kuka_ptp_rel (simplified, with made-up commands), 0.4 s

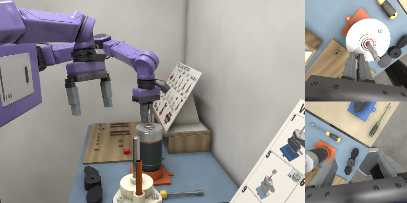R joints 123 46 77 121 -37 -113 -31, 413 -146 335, 13 -11 -98, -63 -77 0, 94. L joints 103 28 73 86 73 96 -22, 546 103 215, 0 0 -100, -74 -67 0, 10. Torso joints 746. Base. Camera 598 -827 535, -3 97 -26, 100 3 0

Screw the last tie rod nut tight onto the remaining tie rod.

R: PTP_REL {A1 0.02, A2 -0.06, A3 0.00, A4 -0.01, A5 0.03, A6 0.00, A7 0.04}
L: PTP_REL {A1 1.75, A2 -1.60, A3 -2.90, A4 -2.37, A5 3.28, A6 -1.80, A7 -46.95}
L: GRIP(7.6)
